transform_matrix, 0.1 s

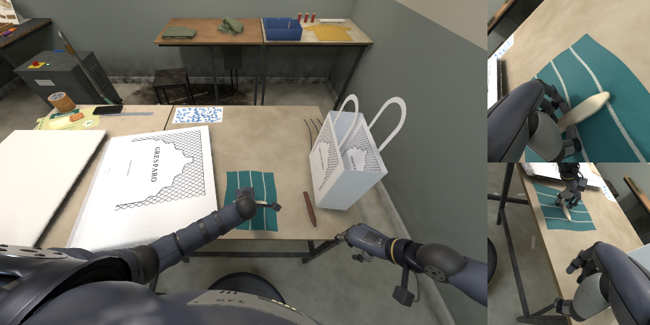R 312 -272 125, 0 0 -100, 59 81 0, 26, tips 15 18 124, 15 75 125, 6 44 74, -10 40 66, -21 39 60. L 458 56 1, 0 0 -100, -99 -17 1, 10, tips 18 -29 107, 18 -63 108, 6 -45 63, -10 -42 56, -22 -42 51. Base. Camera 123 14 741, 59 12 -80, 19 -98 0
right matrix: -0.811 0.585 0.001 0.312 0.585 0.811 0.001 -0.272 -0.001 0.001 -1.000 0.125; gripper: 0.026; thumb: 0.015 0.018 0.124; index: 0.015 0.075 0.125; middle: 0.006 0.044 0.074; ring: -0.010 0.040 0.066; little: -0.021 0.039 0.060
left matrix: 0.168 -0.986 -0.005 0.458 -0.986 -0.168 -0.003 0.056 0.002 0.005 -1.000 0.001; gripper: 0.010; thumb: 0.018 -0.029 0.107; index: 0.018 -0.063 0.108; middle: 0.006 -0.045 0.063; ring: -0.010 -0.042 0.056; little: -0.022 -0.042 0.051
base: 0.000 0.000 0.000

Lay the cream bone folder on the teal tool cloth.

right matrix: -0.811 0.585 0.001 0.312 0.585 0.811 0.001 -0.272 -0.001 0.001 -1.000 0.126; thumb: 0.015 0.019 0.124; middle: 0.007 0.044 0.074; ring: -0.010 0.039 0.066
left matrix: 0.168 -0.986 -0.005 0.459 -0.986 -0.168 -0.004 0.056 0.004 0.005 -1.000 -0.003; thumb: 0.018 -0.028 0.107; index: 0.018 -0.064 0.108; ring: -0.010 -0.041 0.056; little: -0.022 -0.042 0.050
